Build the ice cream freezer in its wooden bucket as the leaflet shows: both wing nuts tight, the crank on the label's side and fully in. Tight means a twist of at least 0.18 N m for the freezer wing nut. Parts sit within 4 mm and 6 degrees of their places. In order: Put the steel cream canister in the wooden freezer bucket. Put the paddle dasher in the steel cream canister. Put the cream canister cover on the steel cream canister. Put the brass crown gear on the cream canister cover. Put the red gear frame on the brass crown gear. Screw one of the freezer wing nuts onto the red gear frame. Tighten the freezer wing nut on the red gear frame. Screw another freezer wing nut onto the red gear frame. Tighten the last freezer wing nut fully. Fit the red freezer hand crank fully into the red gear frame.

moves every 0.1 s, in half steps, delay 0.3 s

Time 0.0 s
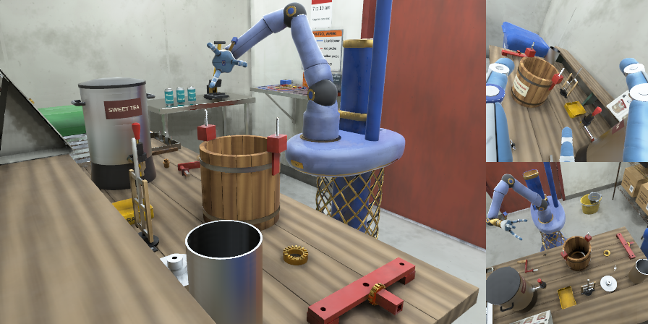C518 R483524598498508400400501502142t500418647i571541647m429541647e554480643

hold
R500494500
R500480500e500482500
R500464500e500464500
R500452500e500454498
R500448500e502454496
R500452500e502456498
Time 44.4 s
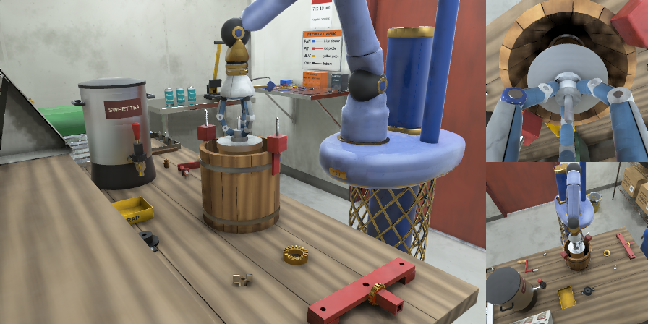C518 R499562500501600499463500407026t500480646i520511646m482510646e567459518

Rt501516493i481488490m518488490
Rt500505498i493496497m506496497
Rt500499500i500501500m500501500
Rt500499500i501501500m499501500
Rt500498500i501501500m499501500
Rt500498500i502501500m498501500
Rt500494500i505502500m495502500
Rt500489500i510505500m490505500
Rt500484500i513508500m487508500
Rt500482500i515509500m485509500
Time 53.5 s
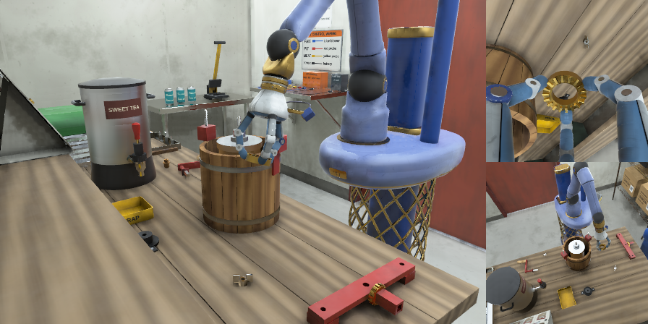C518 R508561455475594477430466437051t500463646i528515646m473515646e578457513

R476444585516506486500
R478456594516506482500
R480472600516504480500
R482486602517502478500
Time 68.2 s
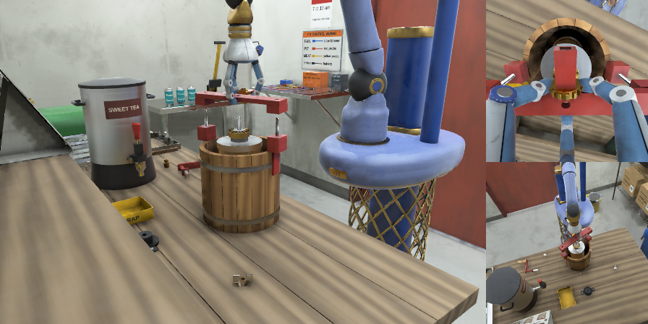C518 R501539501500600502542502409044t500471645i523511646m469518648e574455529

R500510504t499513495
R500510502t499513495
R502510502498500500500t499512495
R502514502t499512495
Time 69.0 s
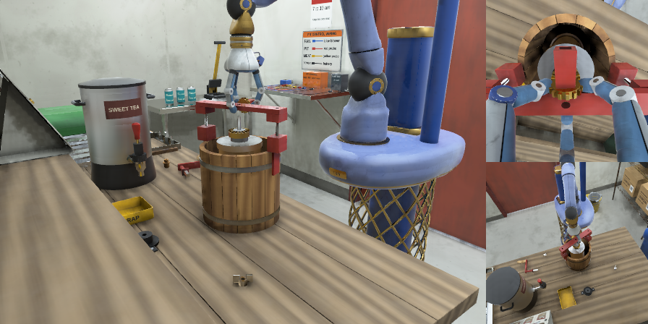C518 R501547502498600497543498410044t500471645i523511646m469518648e574455530

R502520502t499512496
R500514500t499512496
R500510500t499512496
R500502500t499512495
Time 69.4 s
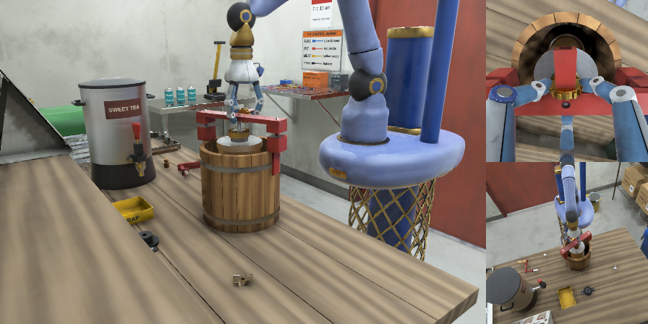C518 R501553502498600497543498410044t500471645i523511646m469518648e572456529

Rt499512495
Rt499512495
Rt499512496
R502504500500500500500t499509497i480495492m530485486
Rt500503499i493499498m511495497
R500502502t500499500i500501500m500501500
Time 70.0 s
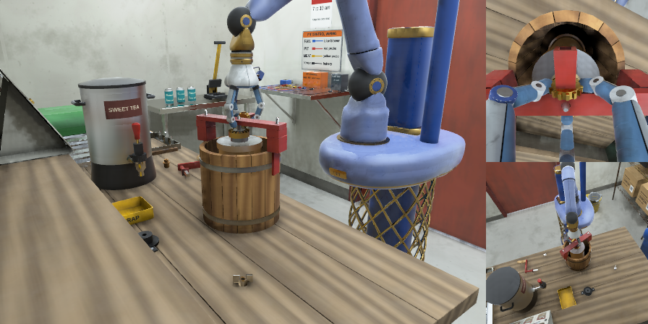C518 R501555502498600497543499410044t500471645i523511646m469518648e571456529

Rt500499500i501501500m499501500
R500502500t500498500i501501500
Rt500497500i502501500m499500500
Rt500494500i506504500m497502499
Rt500486501i515511500m492505499
Rt500482501i518512500m489507499
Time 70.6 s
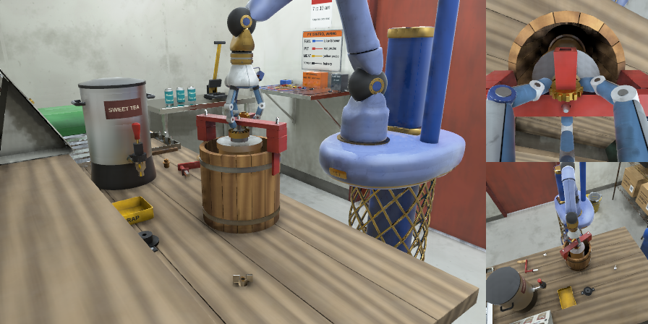C518 R501555502498600497543498410050t500468645i526512646m467519648e571456529

Rt500487501i513509500m492505499
Rm496502500
hold
hold
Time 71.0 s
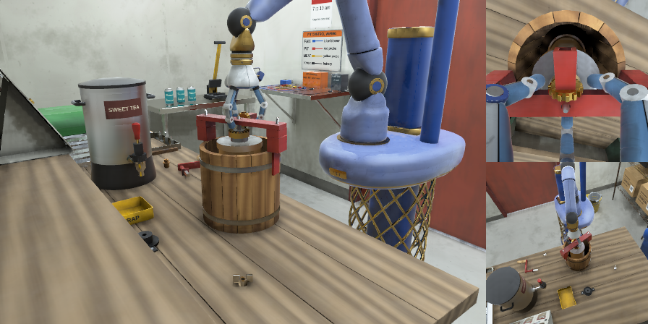C518 R501555502498600497543498410078t500453646i540522646m458524647e571456529

R500498500
hold
R500498500
R500496500
R500488500
R500476500
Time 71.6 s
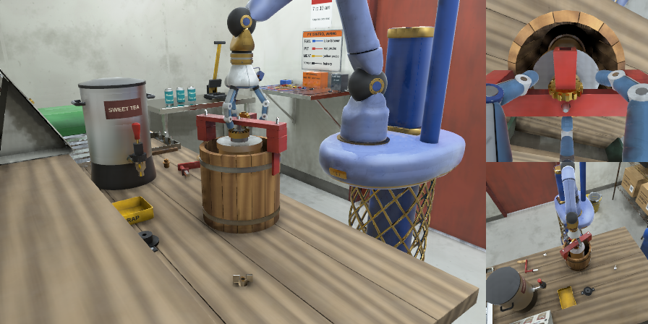C518 R501555502498600497543498410085t500450646i544525646m456525647e571456529

R496458492500502504500
R492444480498504508500
R483446452492506518500
R476458423487510526500
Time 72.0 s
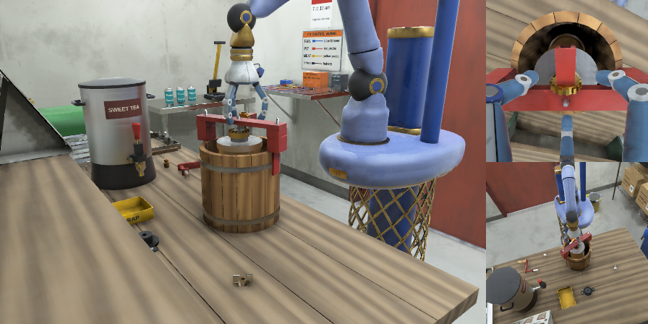C518 R500549501496600497542499409085t500450646i544525646m456525647e573455529

R474472403481512530500
R480486398479512528500
R486504396477512523500
R490516396476510519500
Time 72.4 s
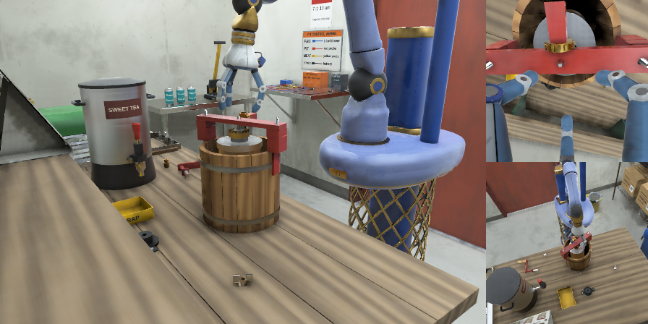C518 R495541487481598490537498407085t500449646i544525646m456525647e577454528

R494530398476510515500
R500540402476510511500
R504554406478508505500
R506560410482508502500
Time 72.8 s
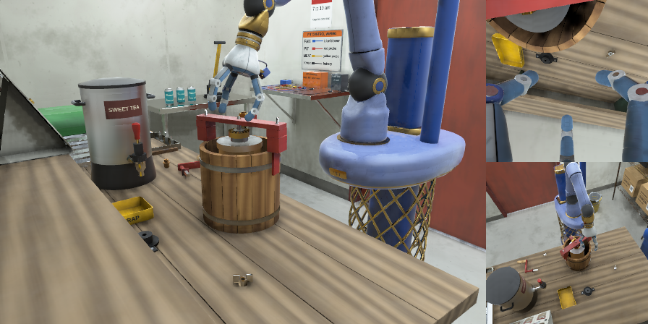C518 R493543465466591477530488405085t500449646i544525646m456525647e575455524

R508570416486508498500
R512576422490506494500
R512584428494506490500
R512588434498508486500
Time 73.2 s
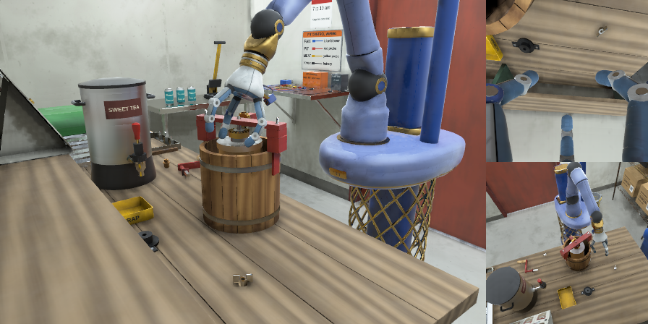C518 R494557444463587468524475406085t500449646i544525646m456525647e568460515

R511592440504508484500
R511594444508508480500
R509596450513508476500
R509598456519508474500
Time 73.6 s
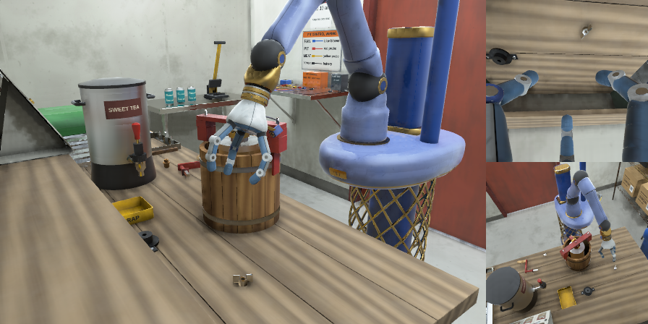C518 R496573432470590470517474405085t500449646i544525646m456525647e559469502

R507598462523508475500
R507594466525508475500
R505588476523506477500
R502576482520506480500
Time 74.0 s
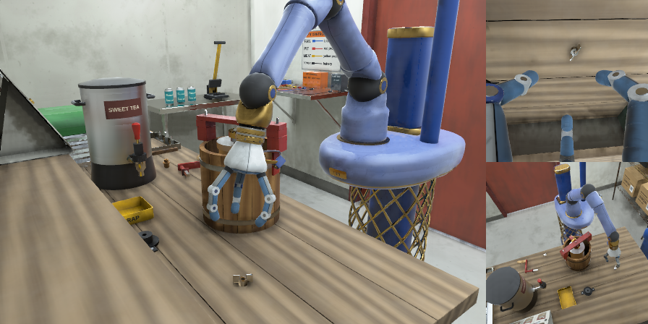C518 R498596422487598486506486401085t500449646i544525646m456525647e549486487

R500554490514504488500
R500534496508502494500
R500516500504500498500
hold
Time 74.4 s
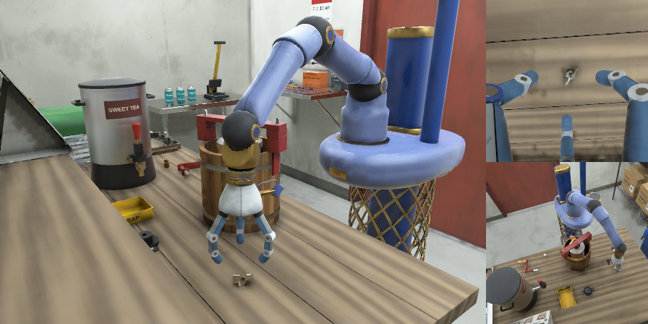C518 R499609420499600499502499400085t500449646i544525646m456525647e543506477

hold
hold
R504508494498500500500t500503500i497499500m502499500
R506520488498500498500t500509500i492496500m507496500
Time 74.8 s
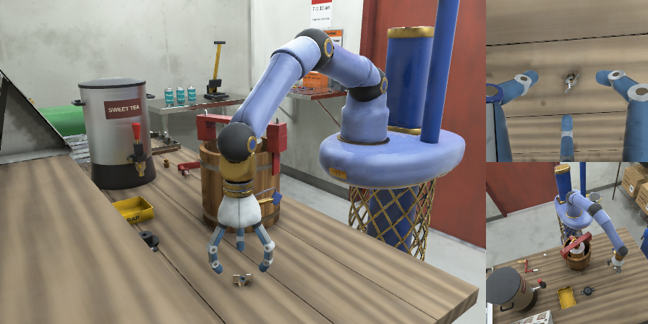C518 R499611420500600501502501400085t500449646i544525646m456525647e543509476

R504536490t500512500i489494500m510494500
R502546496t500512500i490494500m510494500
R500540500t500512500i490494500m511494500
R500526500t500512500i490494500m511494500
R500512502t500512500i490494500m511494499
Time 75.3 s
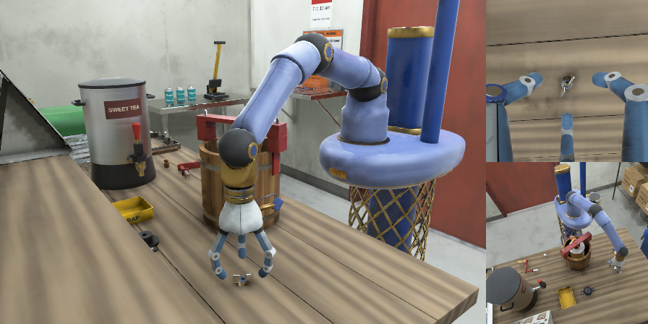C518 R500618418501600500502500400064t500461646i534520646m465520647e542514474

R500504500t500512500i490494500m511493499
Rt500512500i490494500m511494500
Rt500512500i490494500m510494500
Rt500505500i489494500m510494500
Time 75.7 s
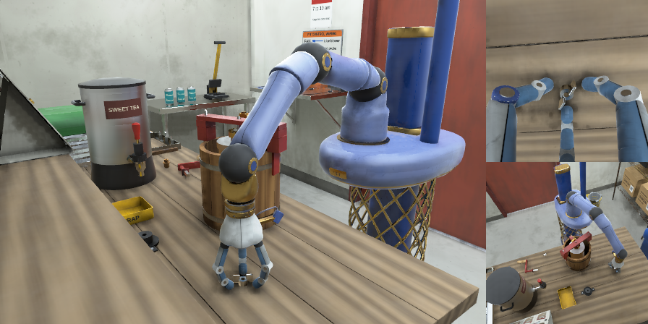C518 R500622418501600500502500400038t500474647i524514647m476514647e542517474

Rt500501500i495497500m505497500
Rt500500499i494496499m499500499
Rt500506498i496497497m505497497
Rt500511496i492494495m510494495
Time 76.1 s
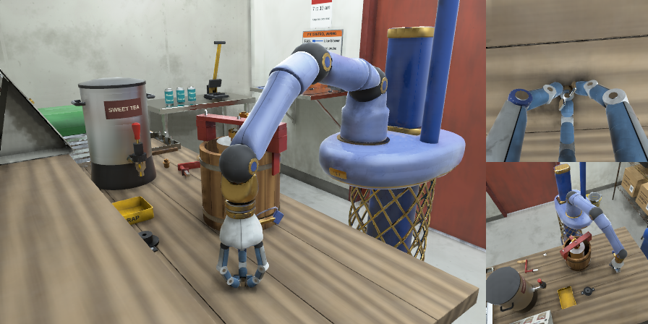C518 R500622418501600500502500400016t500484647i514509648m486509648e542517474

Rt500513494i489493493m514491492
Rt500509496i493495496m509492495
hold
R500496500
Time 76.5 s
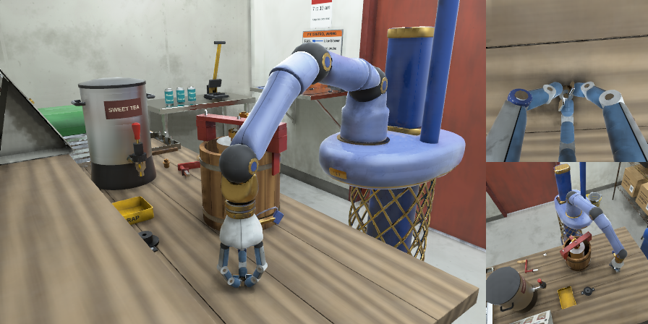C518 R500622418501600500502500400014t500485647i512507647m487509647e542517474

R500488500
R498476502498500502500
R492454510490500508500
R485434522484498514500
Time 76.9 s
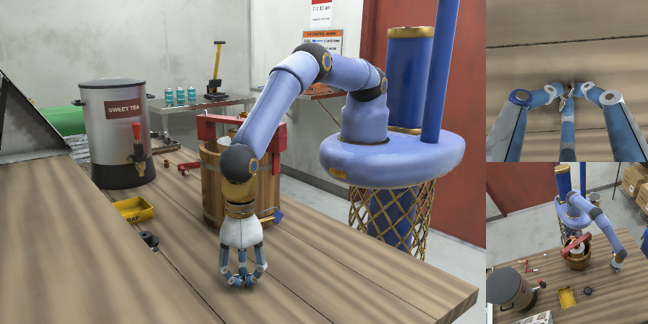C518 R500620418500600500502500400014t500485647i512507647m487509647e542516474

R479416532480498520500t500509496i492495496m509490495
R473408539477498523500
R471402541475498525500i493496496m508490495
R471400543477498525500
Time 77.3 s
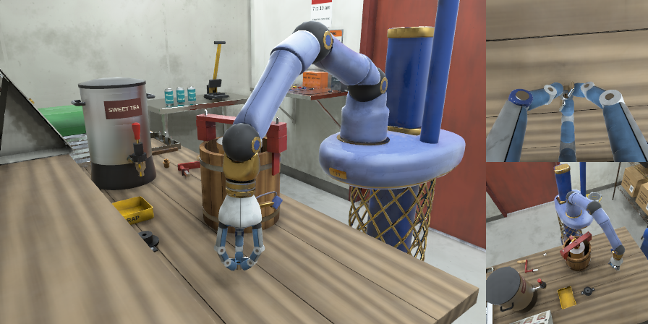C518 R497608421491599489503490401014t500485647i512507647m487509647e543500481

R475402541483498522500
R477402541486500520500
R481402546490500518500m510491494
R485402550492500518500i493495496m510490493
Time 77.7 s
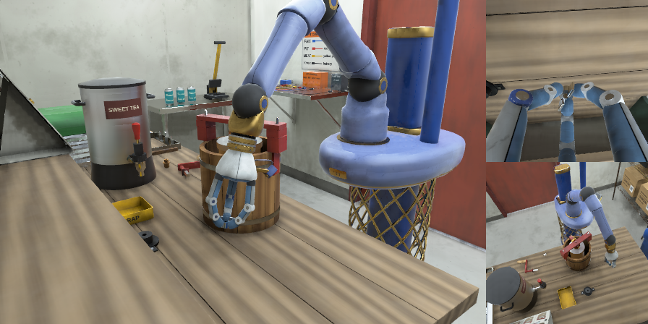C518 R491588429474593473508475404013t500485647i511508646m486508647e550479494

R491406556496498514500t500510495i493494496m511490493
R495412562500498510500t500511495i491494495m512489492
R498420574506500506500
R498430582508500502500i491494495
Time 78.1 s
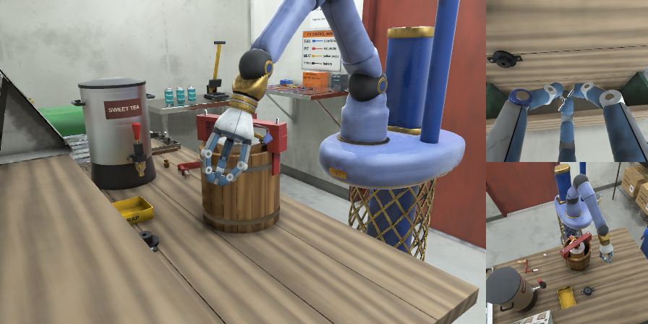C518 R487567439463587467512469406013t500485647i511507646m487508647e558466507

R496442592512500500500
R492452598514500498500
R490460600518500494500
R488466602520500490500
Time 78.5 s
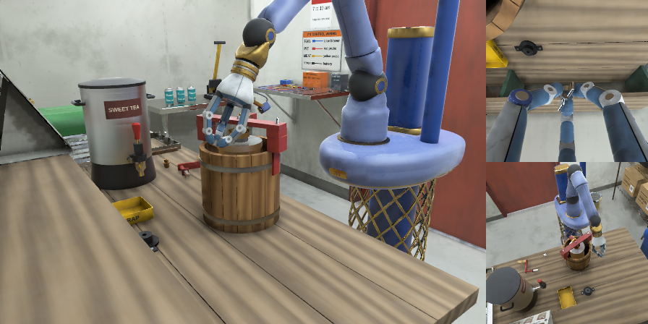C518 R487552456460587471513474404013t500485647i511507646m487508647e568459519

R482470602520500486500
R478474603520498482500
R476478603523498479500
R474480605523498475500t499512494i492495495m511488492
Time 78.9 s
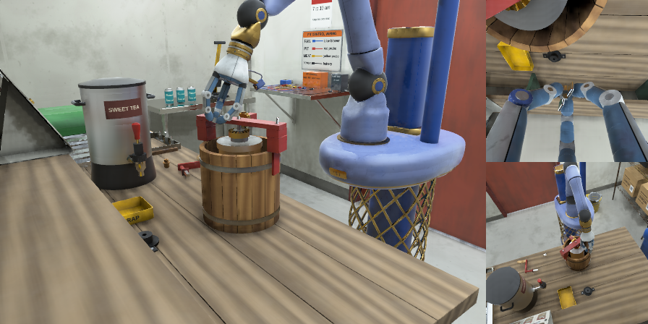C518 R484545478465592482512485402013t500485647i511507646m487508647e572456526

R470480603521498472500
R468484601517498470500
R470492593515498470500
R472500579513498474500t499512494i493495496
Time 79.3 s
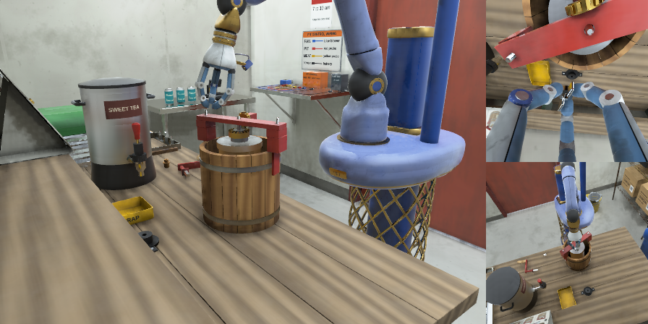C518 R480540500481598495513498401013t500485647i511507646m487508647e566458528

R483510548506498484500
R494516520502500492500
R500514504
R500506500502500500500
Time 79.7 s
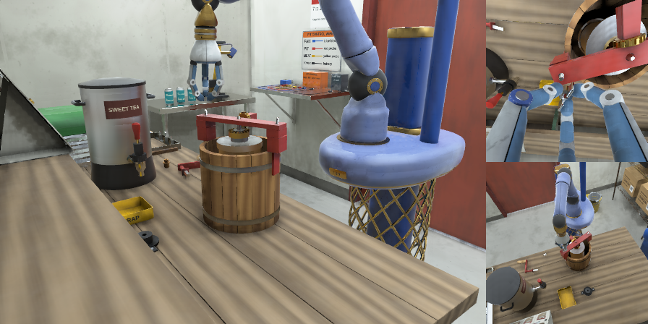C518 R475540516498600502514503401013t500485647i511507646m486508647e555463530

Rt499512494i494495497m512488492
R500498500
R500500500
R500508500500500502500
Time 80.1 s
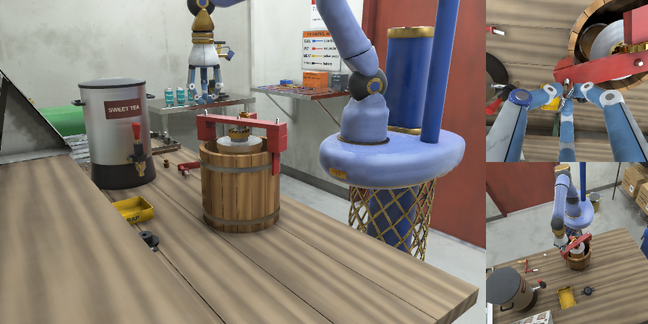C518 R475542516499600503514503401013t500485647i511507646m486508647e554463530

R500516500500500504500
R502518500500500504500
R502518500500500504500
R500518500
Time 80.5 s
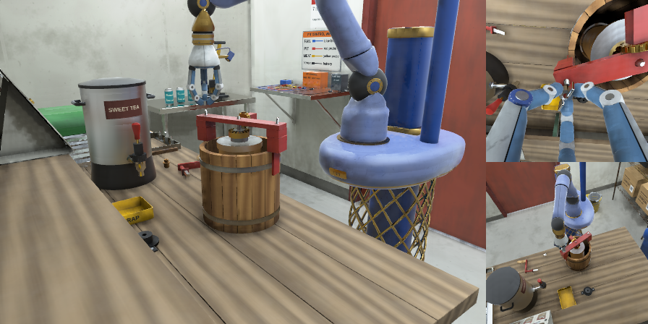C518 R475544516497600503514504401013t500485647i511507646m487508647e555463530

R500516500
R500514500
R500512500500508500500t499513494i495495497
R500508500498544502500
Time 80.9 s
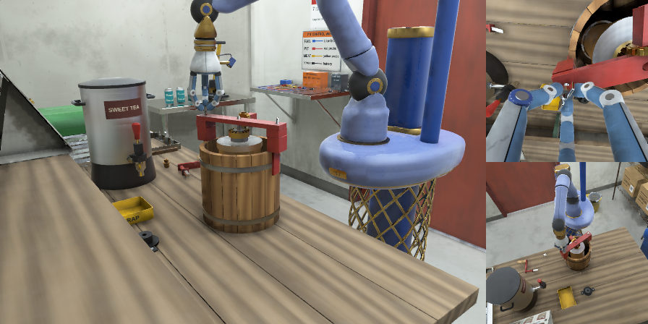C518 R475547516496600503514504401013t500485647i511507646m487508647e555463530

R500504500496584504500
R500502500496608504500
R500502500496606502500
R500502500496570502500
